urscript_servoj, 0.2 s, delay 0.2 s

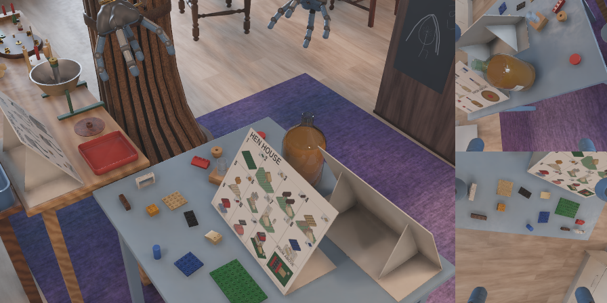R joints 91 66 -106 126 49 -69 73, 590 -405 490, 44 7 -89, 76 -56 33, 186, tips 0 -103 179, 103 0 179, 0 103 179, -103 0 179. L joints 44 9 -20 95 56 -100 1, 625 254 382, 27 -74 -61, -96 -26 -11, 195, tips 0 110 179, 110 0 179, 0 -110 179, -110 0 179. Torso joints 677. Base. Camera 1727 -1073 1257, -57 51 -65, 67 75 0
servoj([1.5930, 1.1519, -1.8420, 2.1979, 0.8470, -1.2046, 1.2711]) # right
rq_move(12) # right
set_thumb([0.000, -0.103, 0.179]) # right
set_index([0.103, 0.000, 0.179]) # right
set_middle([0.000, 0.103, 0.179]) # right
set_ring([-0.103, 0.000, 0.179]) # right
servoj([0.7622, 0.1485, -0.3549, 1.6588, 0.9859, -1.7437, 0.0147]) # left
rq_move(0) # left
set_thumb([0.000, 0.110, 0.179]) # left
set_index([0.110, 0.000, 0.179]) # left
set_middle([0.000, -0.110, 0.179]) # left
set_ring([-0.110, 0.000, 0.179]) # left
set_torso([0.677])
set_base([0.000, 0.000, 0.0000])

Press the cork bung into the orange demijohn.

servoj([1.6233, 1.0740, -1.9539, 2.2971, 0.4456, -1.2475, 1.3954]) # right
rq_move(48) # right
set_thumb([0.000, -0.091, 0.179]) # right
set_index([0.085, 0.000, 0.179]) # right
set_middle([0.000, 0.085, 0.179]) # right
set_ring([-0.085, 0.000, 0.179]) # right
